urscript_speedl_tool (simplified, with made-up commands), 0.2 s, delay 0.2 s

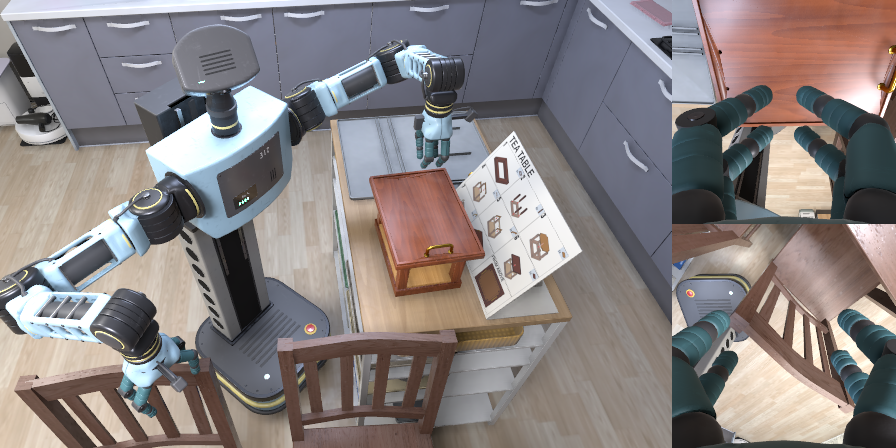R -302 814 342, 0 100 0, -62 0 -78, 79, tips 19 -48 131, 19 48 131, -19 48 131, -19 -48 131. L 221 750 867, 1 100 -1, 14 -1 -99, 17, tips 18 17 131, 19 -16 131, -19 -17 131, -19 17 131. Base. Camera 1076, 0 75 66, 100 0 0

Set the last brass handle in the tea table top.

right: speedl(in_tool([0.000, -0.002, -0.001, 0.00, 0.00, 0.00]), a=5)
right: rq_move(73)
right: set_thumb([0.000, 0.000, 0.000])
right: set_index([0.000, 0.000, 0.000])
right: set_middle([0.000, 0.000, 0.000])
right: set_ring([0.000, 0.000, 0.000])
left: speedl(in_tool([0.120, -0.201, 0.149, 0.00, -0.01, 0.02]), a=5)
left: rq_move(216)
left: set_thumb([0.000, 0.000, 0.000])
left: set_index([0.000, 0.000, 0.000])
left: set_middle([0.000, 0.000, 0.000])
left: set_ring([0.000, 0.000, 0.000])
set_base([0.000, 0.000, 0.00])
